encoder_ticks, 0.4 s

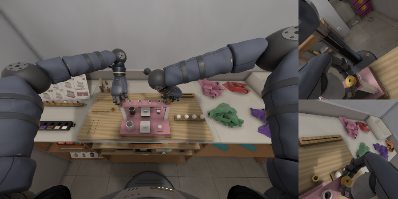R joints 112 18 -116 110 82 -95 143, 493 -109 1042, 0 0 -100, 56 -83 0, 22, tips 15 28 124, 24 63 126, 6 66 126, -10 43 56, -22 42 51. L joints 96 27 -102 75 125 -108 -131, 492 161 1044, 0 0 -100, 100 -1 0, 22, tips 15 -29 124, 24 -65 125, 6 -66 125, -10 -43 56, -22 -42 51. Torso joints 745. Base. Head 0 48. Camera 129 0 1455, 67 0 -74, 0 -100 0
3328,2255,723,3297,2979,965,3680,22,15,28,124,24,63,126,6,66,126,-10,43,56,-22,42,51,3145,2356,888,2904,3472,820,562,22,15,-29,124,24,-65,125,6,-66,125,-10,-43,56,-22,-42,51,745,0,0,2048,2049,2594

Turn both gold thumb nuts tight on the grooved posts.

3367,2368,686,3432,2794,1154,3385,27,15,26,125,24,66,126,6,68,126,-11,42,56,-21,42,51,3153,2461,882,2963,3561,1009,867,26,15,-26,124,24,-68,125,6,-68,125,-10,-40,60,-22,-41,55,745,0,0,2048,2049,2594
